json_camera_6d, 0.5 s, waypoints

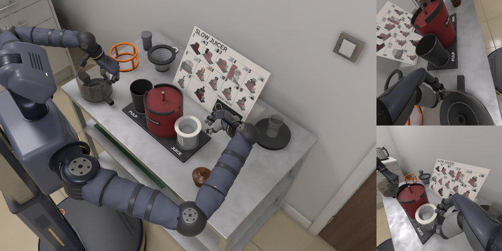R 73 3 1261, -63 33 71, 24 -78 58, 26, tips 15 26 124, 24 67 126, 6 67 125, -10 40 66, -21 39 60. L -357 -198 1572, -21 55 81, -96 -27 -6, 0, tips 15 -40 124, 24 -51 125, 6 -52 125, -10 -40 62, -21 -40 56. Base. Camera 1245, 1 -60 -80
{"right": {"position": [0.073, 0.003, 1.261], "rotation": [-0.740, -0.537, -0.405, 0.245, -0.776, 0.582], "gripper": 0.026, "thumb": [0.015, 0.026, 0.124], "index": [0.024, 0.067, 0.126], "middle": [0.006, 0.067, 0.125], "ring": [-0.010, 0.040, 0.066], "little": [-0.021, 0.039, 0.060]}, "left": {"position": [-0.357, -0.198, 1.572], "rotation": [-0.188, 0.787, -0.588, -0.960, -0.274, -0.059], "gripper": 0.000, "thumb": [0.015, -0.040, 0.124], "index": [0.024, -0.051, 0.125], "middle": [0.006, -0.052, 0.125], "ring": [-0.010, -0.040, 0.062], "little": [-0.021, -0.040, 0.056]}, "base": [0.000, 0.000, 0.000]}

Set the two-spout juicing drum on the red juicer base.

{"right": {"position": [0.073, 0.004, 1.261], "rotation": [-0.740, -0.537, -0.405, 0.245, -0.776, 0.581], "gripper": 0.026, "thumb": [0.015, 0.026, 0.125], "index": [0.024, 0.067, 0.125], "middle": [0.006, 0.067, 0.125], "ring": [-0.010, 0.040, 0.066], "little": [-0.021, 0.040, 0.059]}, "left": {"position": [-0.310, -0.212, 1.470], "rotation": [-0.190, 0.787, -0.588, -0.959, -0.278, -0.063], "gripper": 0.000, "thumb": [0.023, -0.087, 0.090], "index": [0.016, -0.025, 0.110], "middle": [0.003, -0.027, 0.108], "ring": [-0.010, -0.041, 0.057], "little": [-0.021, -0.040, 0.053]}, "base": [0.000, 0.000, 0.000]}
